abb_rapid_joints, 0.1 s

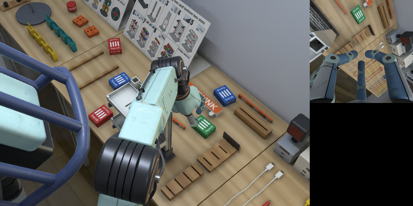R joints -35 19 88 -24 56 109, 503 265 1142, 35 -9 -93, 42 -88 24, 21, tips 0 -18 146, 16 9 147, -16 9 147. Torso joints 298. Base. Camera -11 -186 2062, 39 48 -79, 77 -64 -1
MoveAbsJ [-35.4,18.7,88.3,-23.7,56.1,108.7], vmax, fine, tool0;
g_MoveTo 20.9;
Set_thumb [0.0,-18.1,146.4];
Set_index [15.9,9.4,146.5];
Set_middle [-16.4,9.3,146.8];
Set_torso [297.7];
Set_base [0.0,0.0,0.0];

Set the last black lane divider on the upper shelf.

MoveAbsJ [-27.4,24.9,82.2,-12.6,58.7,109.3], vmax, fine, tool0;
Set_thumb [0.0,-17.7,146.4];
Set_index [15.3,8.8,146.4];
Set_middle [-16.1,8.9,146.7];
Set_base [-0.2,0.3,0.0];
